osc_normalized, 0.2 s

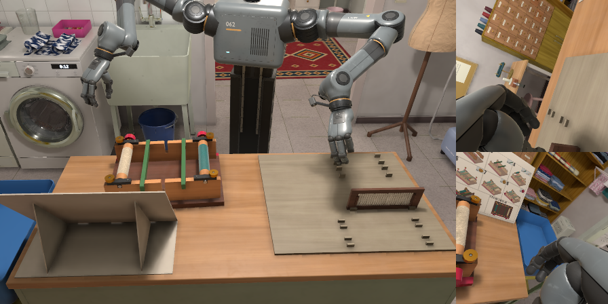R 500 -449 221, 1 0 -100, 93 -36 0, 48, tips 16 14 123, 26 79 124, 6 79 124, -13 40 67. L 595 375 180, 13 39 -91, -98 16 -7, 27, tips 17 -25 124, 25 -68 125, 6 -68 124, -13 -40 67. Base. Camera 1520 219 839, -79 -16 -60, -21 98 1

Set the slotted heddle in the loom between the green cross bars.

[0.000, 0.000, 0.000, 0.000, 0.000, 0.000, 0.00, 0.000, 0.000, 0.000, 0.000, 0.000, 0.000, 0.000, 0.000, 0.000, 0.000, 0.000, 0.000, 0.035, 0.319, -0.072, -0.226, 0.028, 0.211, 0.44, 0.000, 0.000, 0.000, 0.000, 0.000, 0.000, 0.000, 0.000, 0.000, 0.000, 0.000, 0.000, 0.000, 0.000, 0.000]
